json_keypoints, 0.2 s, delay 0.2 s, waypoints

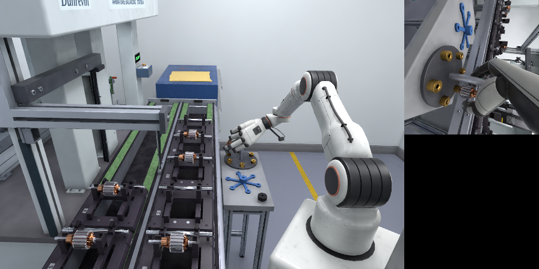R 634 -386 851, 81 7 -59, -10 100 0, 58, tips 21 27 176, 34 106 178, 9 106 178, -14 57 89, -30 56 80. Base. Camera 50 650 1494, 53 -72 -44, -80 -60 1
{"arm": {"points": [536.8, -394.9, 921.1, 637.2, -424.5, 850.8, 629.8, -347.4, 850.4], "thumb": [21.2, 27.0, 176.1], "index": [33.5, 105.5, 178.1], "middle": [8.9, 106.0, 178.1], "ring": [-14.0, 57.0, 89.4], "little": [-30.4, 56.0, 80.1]}, "base": [0.0, 0.0, 0.000]}

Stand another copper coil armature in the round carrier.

{"arm": {"points": [538.9, -383.8, 986.4, 639.5, -413.2, 916.0, 631.6, -335.3, 915.8], "thumb": [21.1, 26.6, 176.1], "index": [33.5, 106.1, 178.0], "middle": [8.9, 106.2, 178.1], "ring": [-14.1, 57.1, 92.3], "little": [-30.4, 56.0, 83.3]}, "base": [-0.1, -0.2, 0.000]}
